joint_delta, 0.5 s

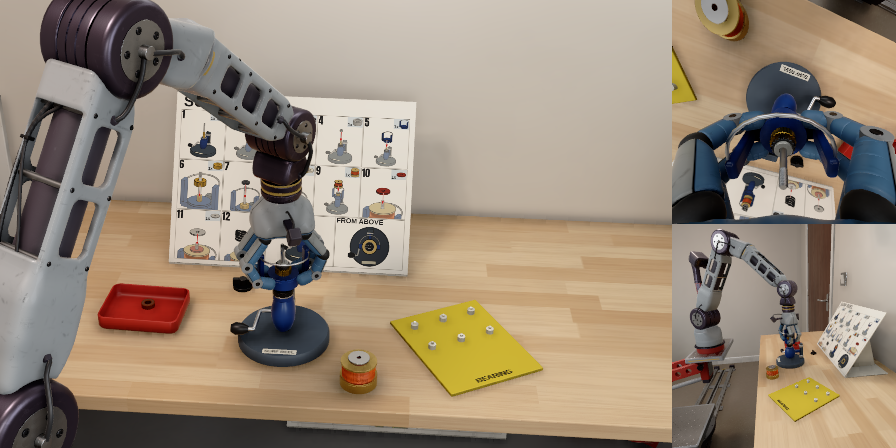R joints 29 25 106 0 48 -140, 765 -256 111, 1 0 -100, -36 93 0, 33, tips 18 -25 131, 18 24 130, -18 24 129, -18 -24 130. Torso joints 334. Camera -517 -414 952, 87 5 -50, 7 -100 1

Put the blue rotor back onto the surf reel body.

R501506504500490500485t500511495i500483492m500482491r500518491
